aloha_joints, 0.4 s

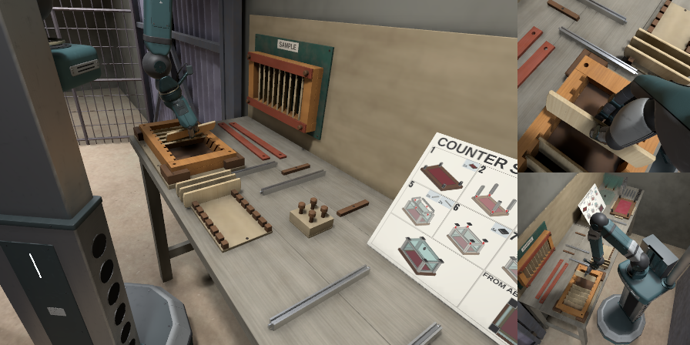R joints 57 48 140 -28 93, 285 -280 113, 66 8 -74, -58 -57 -58, 2, tips 15 38 124, 21 56 125, 4 55 125. Torso joints 870. Base. Camera -636 -565 482, 87 5 -49, 8 -100 3
[0.986, 0.842, 2.444, -0.481, 1.628, 0.03, 0.015, 0.038, 0.124, 0.021, 0.056, 0.125, 0.004, 0.055, 0.125, 0.870, 0.000, 0.000, 0.000]

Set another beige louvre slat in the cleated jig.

[0.949, 0.889, 2.423, -0.502, 1.667, 0.00, 0.015, 0.049, 0.120, 0.020, 0.048, 0.122, 0.004, 0.052, 0.123, 0.870, 0.000, 0.000, 0.000]
